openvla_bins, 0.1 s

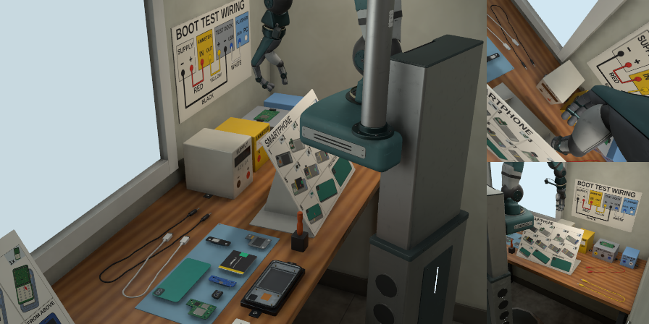R 94 -224 1755, 48 82 32, -81 26 53, 32, tips 15 23 125, 21 71 126, 4 69 125. Base. Camera 1755, -4 -89 -45

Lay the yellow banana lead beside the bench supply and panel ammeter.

128 128 128 128 128 128 139 128 118 127 126 138 127 129 121 114 128 128 128
